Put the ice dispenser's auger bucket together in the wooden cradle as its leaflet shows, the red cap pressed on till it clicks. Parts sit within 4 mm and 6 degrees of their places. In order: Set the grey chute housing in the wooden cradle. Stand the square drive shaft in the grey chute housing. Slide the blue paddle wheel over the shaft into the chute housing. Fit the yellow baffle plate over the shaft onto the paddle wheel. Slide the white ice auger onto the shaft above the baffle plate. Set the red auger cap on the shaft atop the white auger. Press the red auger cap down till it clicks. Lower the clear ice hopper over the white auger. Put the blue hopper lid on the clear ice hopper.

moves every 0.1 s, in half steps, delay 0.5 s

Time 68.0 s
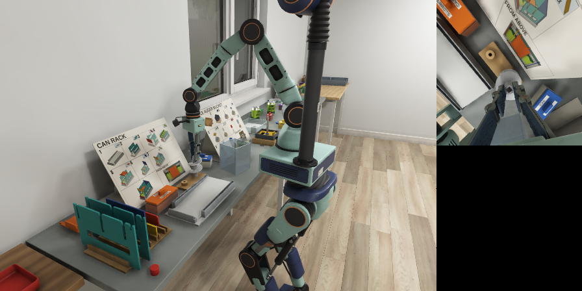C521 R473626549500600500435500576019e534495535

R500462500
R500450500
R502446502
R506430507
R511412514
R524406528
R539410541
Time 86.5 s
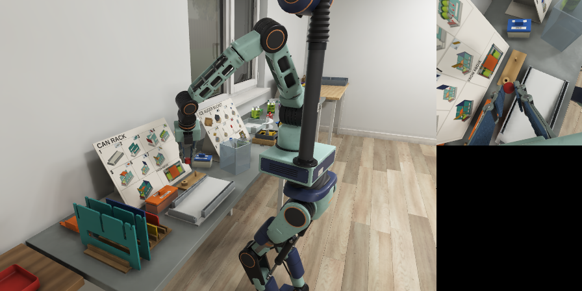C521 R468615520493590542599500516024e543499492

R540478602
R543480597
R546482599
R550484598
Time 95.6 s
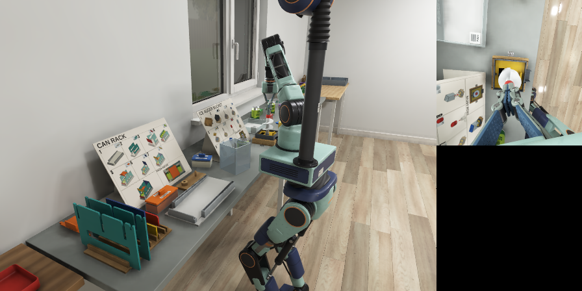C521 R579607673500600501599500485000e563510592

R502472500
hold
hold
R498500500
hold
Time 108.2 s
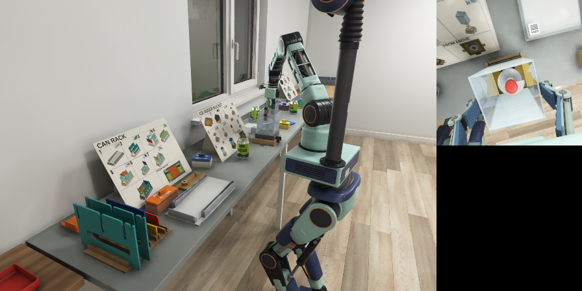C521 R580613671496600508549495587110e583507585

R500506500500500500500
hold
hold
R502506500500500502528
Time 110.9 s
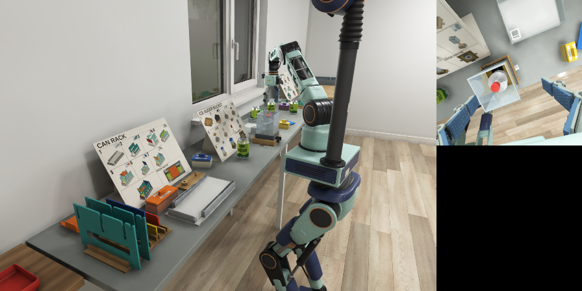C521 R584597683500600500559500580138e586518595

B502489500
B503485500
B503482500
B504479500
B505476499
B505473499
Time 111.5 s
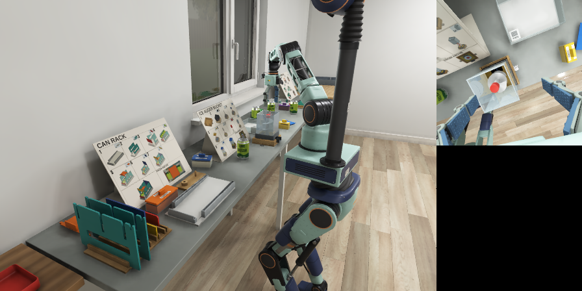C521 R585597684500600500559500581138e586518597

B505470500
B506468500
B507466500
B507465500
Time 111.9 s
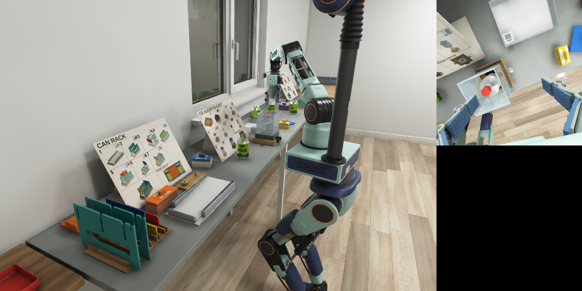C521 R589597692500600500559500580138e591518606

B507463500
B507462499
B507461499
B507461499
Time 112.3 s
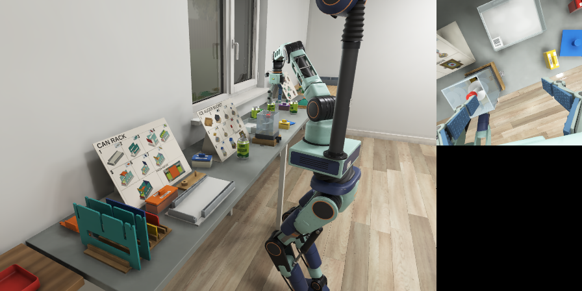C521 R595597702500600500559500580138e596518615

B508461500
B508462500
B507463500
B506464499
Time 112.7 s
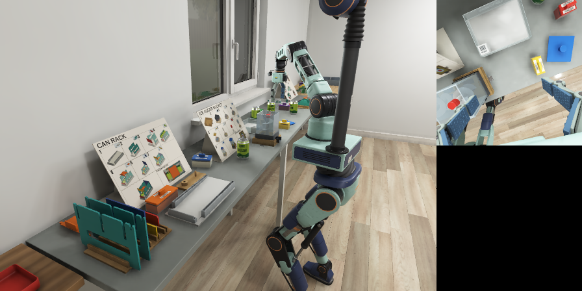C521 R602597716500600500560500580138e603518629

B507464499
B507467500
B506469500
B505471500
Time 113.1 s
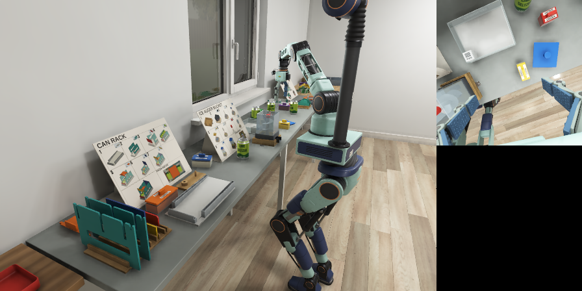C521 R612598734500600500560500580138e613518648

B505474500
B504477500
B504480500
B503484500
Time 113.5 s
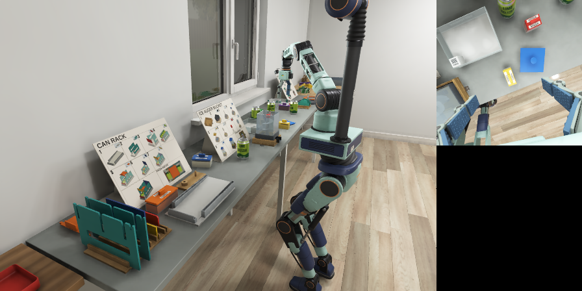C521 R619598746500600500560500580138e619518658

B502487500
B502491499
B501494499
hold
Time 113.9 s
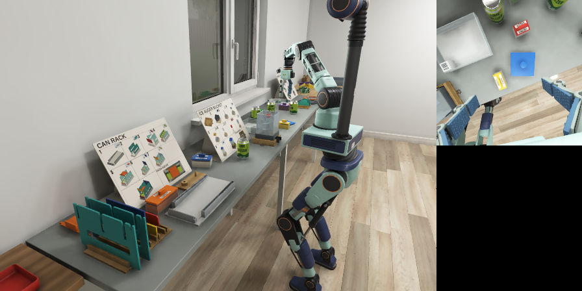C521 R625597757500600500560500580138e626518670

hold
hold
hold
hold
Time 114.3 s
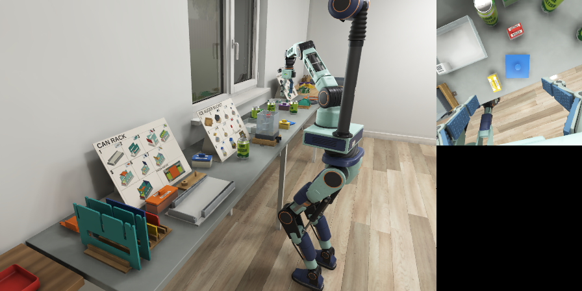C521 R627597762500600500560500580138e628518674

R504520511500500500460
R509542523500500500460
R513566530500500500460
R511578530500500500460
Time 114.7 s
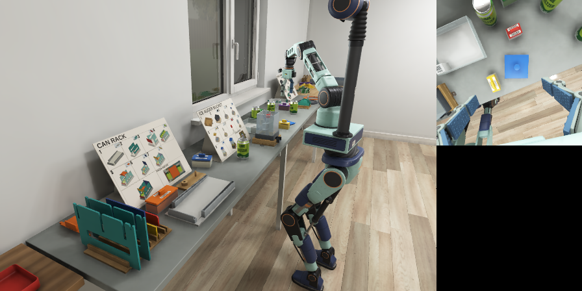C521 R628597762500600500560500580138e628518674

R510588529500500500460
R509592523500500500460
R507588515502500500465
R504582509
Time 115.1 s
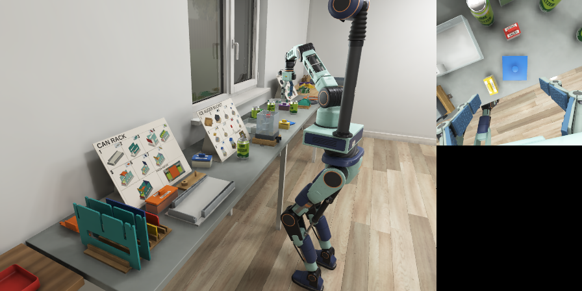C521 R629605766500600500560500580119e629523679

R501564504
R500544502
R500522500
hold
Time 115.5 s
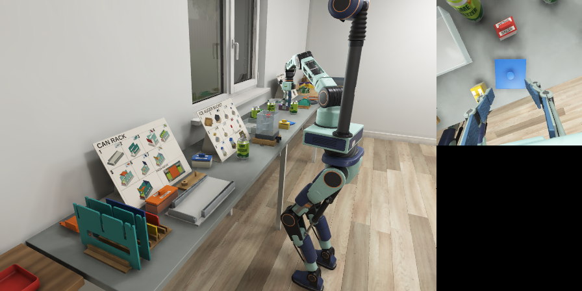C521 R631622770500600499560501580069e630532684

hold
hold
R498516502
R498534502
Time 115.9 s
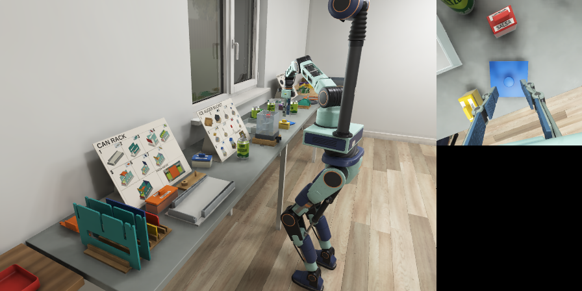C521 R631635771500600500560500580056e630539687

R500544500
R500542500
R500534500
R500526500
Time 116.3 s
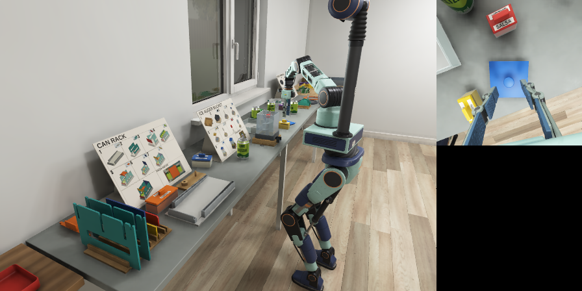C521 R631636771500600500560500580056e630540688

R500514500
hold
hold
R500498500498500500460
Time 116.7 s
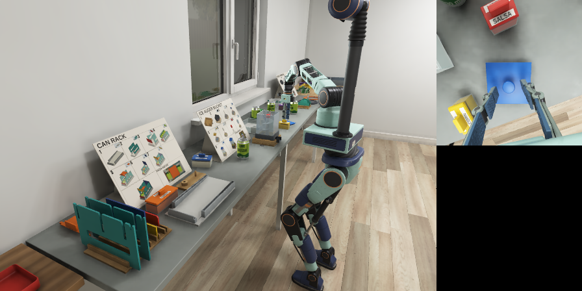C521 R631644772500600500560500580056e630543689

R500500500498500500460
R500500500500500500460
R498500500502500500460
R498500500500500500466
R500500500
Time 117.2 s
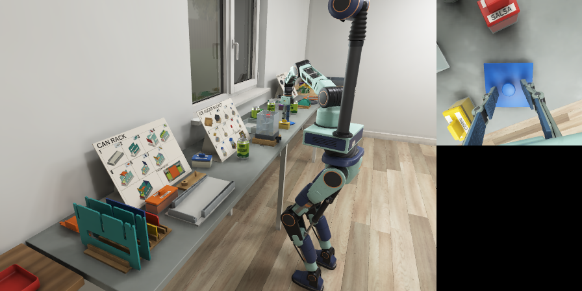C521 R631647772500600500560500580056e630545690

hold
hold
hold
R500474498
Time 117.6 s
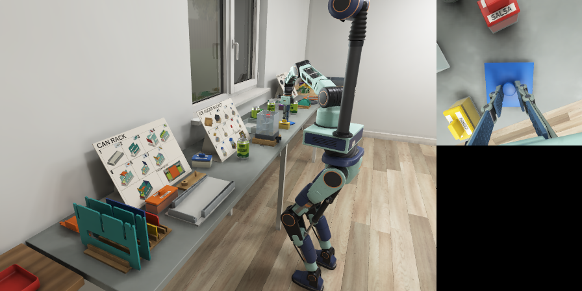C521 R631647772500600500560500580029e630545690

R497446497
R494418489500496500500
R489408478500494500500
R482400465500492500500e483424459
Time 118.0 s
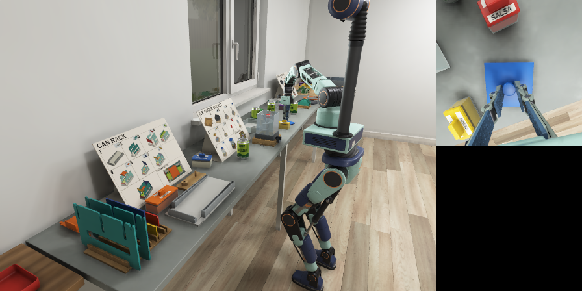C521 R631647772500600499560500580028e630546690

R475406452500490500500
R467418442498490500500
R463428430498490498500
R459438423498490498500
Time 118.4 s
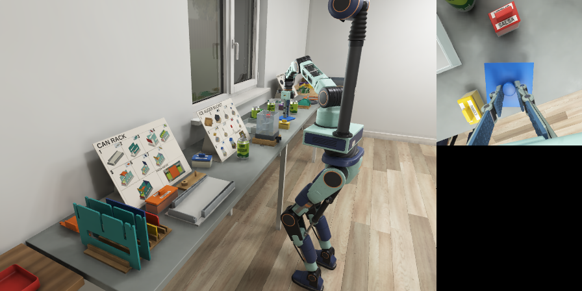C521 R630631769500600500558500581028e629534685

R454448418498490500500
R453458414498490500500
R452462410498490498500
R452464410498490498500
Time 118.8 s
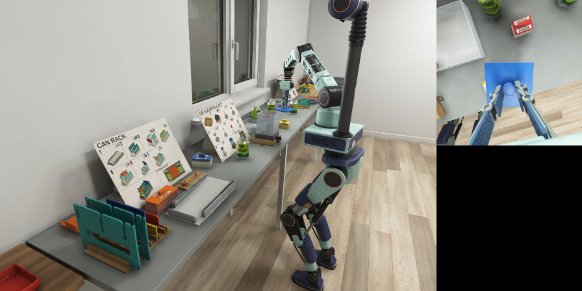C521 R624615759500600500553500585028e626521676

R450466410498490500500
R450466408498490500500
R452466408498490500500
R450466410498490500500
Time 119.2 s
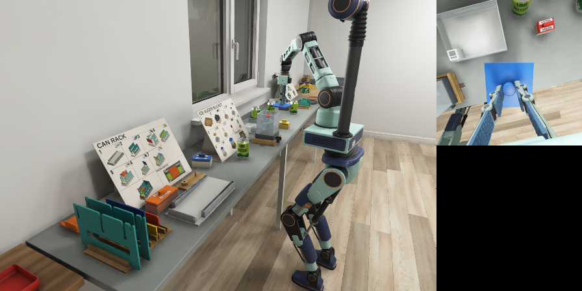C521 R614604741500600501546500589028e623506661

R450466410498490498500
R450468408498490498500
R449470407498490500500
R452476408498490500500
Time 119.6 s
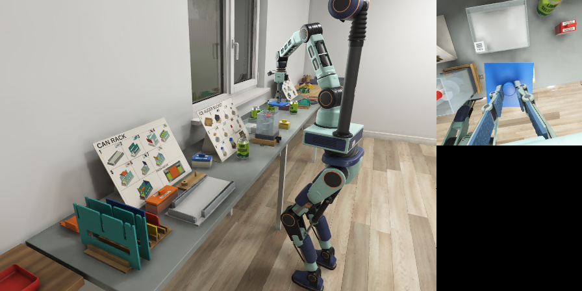C521 R604597722500600501539499592028e624495644

R451486406498490500500
R455506414498490500500
R459526425498490500500
R473538452
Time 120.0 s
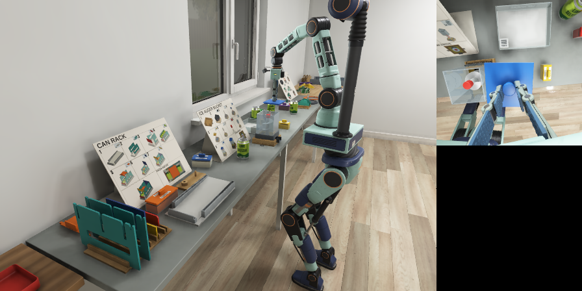C521 R591589700500600500532500595028e629487627

R487538478
R496526493
hold
hold
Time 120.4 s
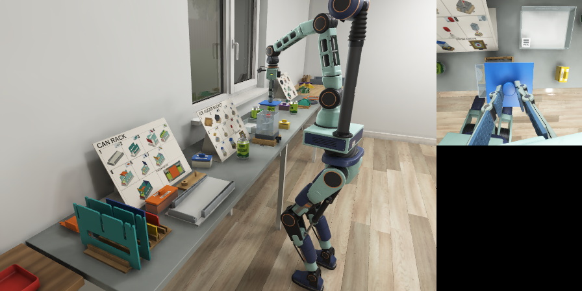C521 R582589683500600500525500597028e632485620

hold
R498500490
R497500478
R497504478
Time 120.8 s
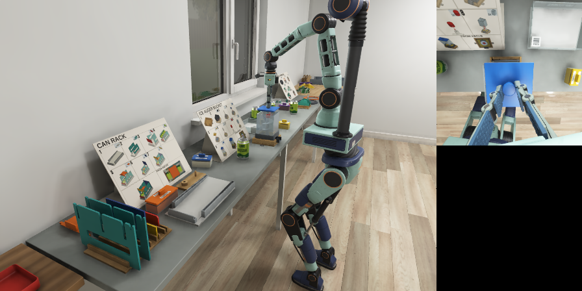C521 R579596678500600499524501597028e631485620

R499508486500500498500
R499512494
R499516496
R500516500
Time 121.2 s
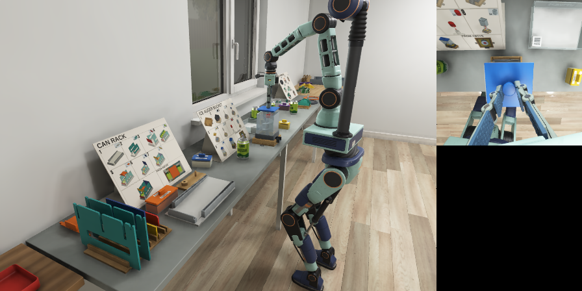C521 R579596676500600499524501597028e631485619

R500514500
R500516500
R500516500
hold
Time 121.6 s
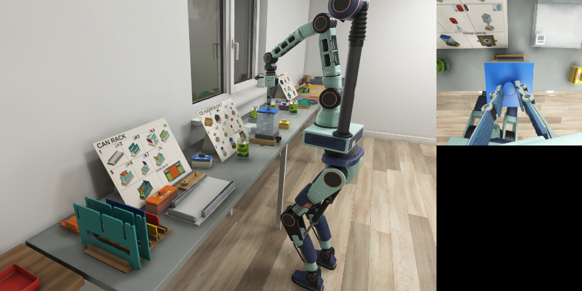C521 R579598674501600499524500597028e631485618

hold
R500504500500500500540
R500504500500500500540
R500504500500500500540
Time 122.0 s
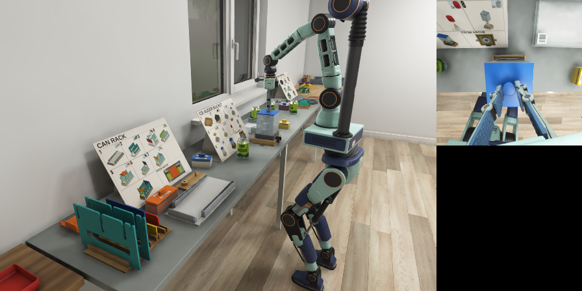C521 R579601674501600499524500597028e629485620

R500500500500500500540
R500498500500500500540
R498500502500500500540
R500500500500500500540
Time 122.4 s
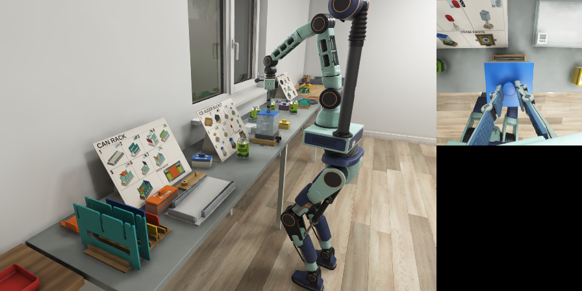C521 R579602674501600499524500597031e629485620

R500500500500500500540
R500500500500500500535
hold
hold
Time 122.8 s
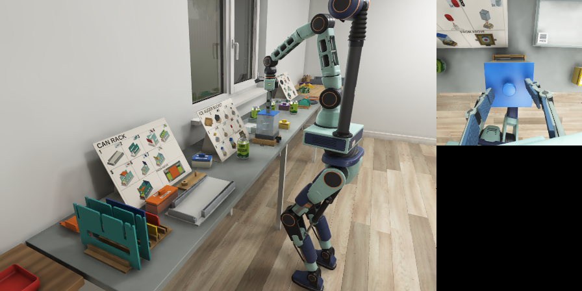C521 R579602674501600499524500597082e629486620

hold
hold
hold
R500496500
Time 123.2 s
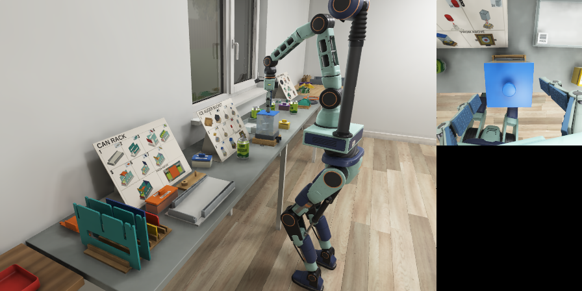C521 R579602674501600499524501597137e629486620

R500482500
R500464500
R502444502
R509432506
R533438522
R557452535500500500500
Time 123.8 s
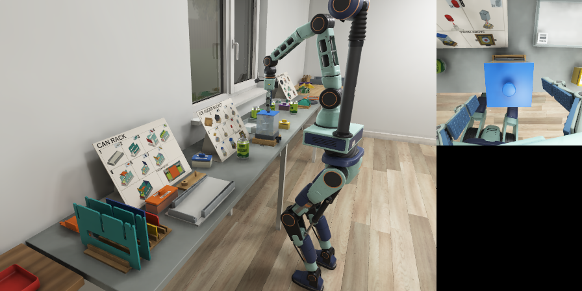C521 R579601674501600499524501597138e629486620

R566470543
R566484541
R555494535
R538496523
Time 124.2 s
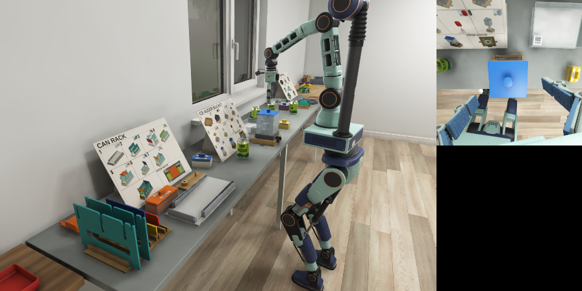C521 R582587676501600499524500597138e636484616

R519498512
hold
hold
hold
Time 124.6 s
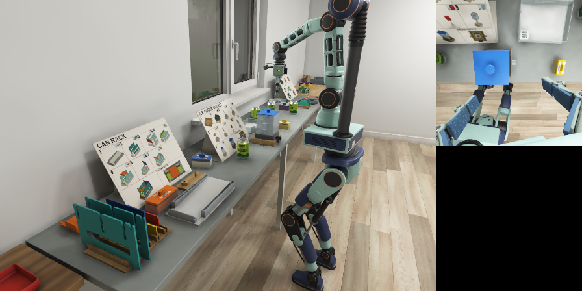C521 R594583683500600499524501597138e639483615

hold
hold
hold
hold
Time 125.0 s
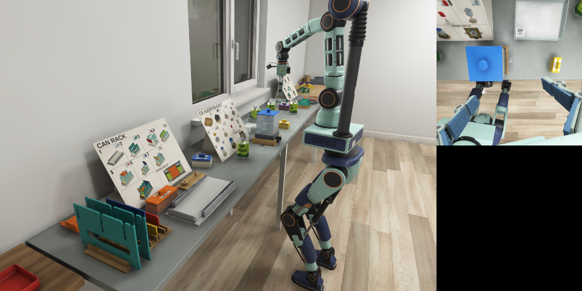C521 R598583685501600499524501597138e640483615

hold
hold
hold
hold
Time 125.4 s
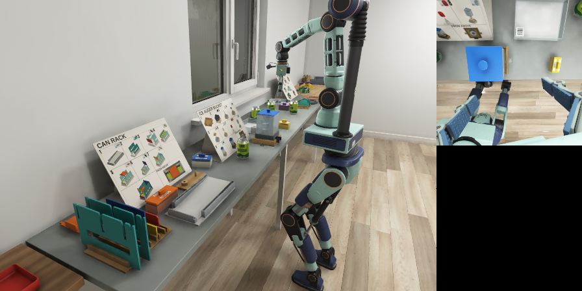C521 R598583685501600499524500597138e640483615

hold
hold
hold
hold
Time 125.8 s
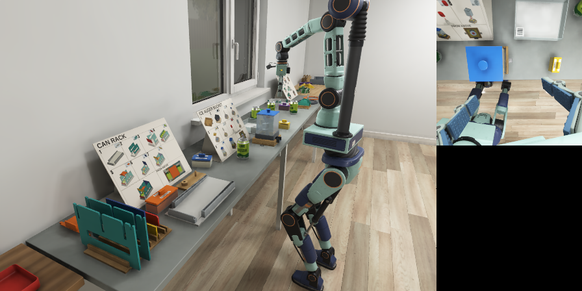C521 R598583685501600499524500597138e640483615

done
